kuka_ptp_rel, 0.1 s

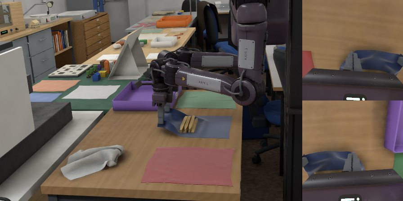R joints -5 0 -16 105 -20 -97 37, 408 -96 50, 6 0 -100, -1 -100 0, 2. L joints -2 0 -25 101 -15 -97 39, 409 51 50, 6 0 -100, -1 -100 0, 2. Torso joints 838. Base. Camera 94 1630 618, 21 -93 -29, -98 -20 -7

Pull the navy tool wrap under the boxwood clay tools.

R: PTP_REL {A1 -2.02, A2 3.08, A3 -1.94, A4 3.61, A5 0.32, A6 1.94, A7 2.33}
R: GRIP(4.0)
L: PTP_REL {A1 -0.96, A2 3.32, A3 -2.85, A4 3.28, A5 0.57, A6 1.50, A7 2.90}
L: GRIP(4.0)
